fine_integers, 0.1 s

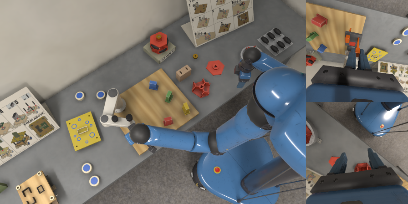R 341 -88 134, 0 0 -100, -75 66 0, 64. L 388 525 228, 35 1 -94, -1 100 0, 13. Base. Camera 4 615 1400, 36 -19 -91, -57 -82 -5
34099,-8843,13398,-12855,28649,22,6397,38795,52498,22766,-95,27804,55,1297,0,0,0

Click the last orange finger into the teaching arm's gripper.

34099,-8843,13395,-12855,28649,22,6397,38788,52478,19657,10,27874,-64,0,11,9,2
